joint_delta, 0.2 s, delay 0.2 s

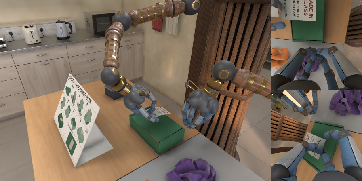R joints 26 83 -111 75 134 -75 73, 611 -9 962, -56 41 -72, 57 -44 -70, 0, tips 0 14 153, 47 0 178, 0 15 180, -132 0 166. L joints 67 54 -102 131 52 -88 103, 527 141 946, 19 -24 -95, -77 -64 1, 6, tips 0 14 179, 12 -1 180, -2 -12 179, -13 3 180. Torso joints 423. Base. Camera 1117 470 1487, -55 -67 -50, -77 64 -1

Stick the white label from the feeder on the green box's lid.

R491497505498498509510500t500500500i500500500m500493496r500500500 L500500500500501500500494t500500497i497499497m500504497r503500496 B500500500
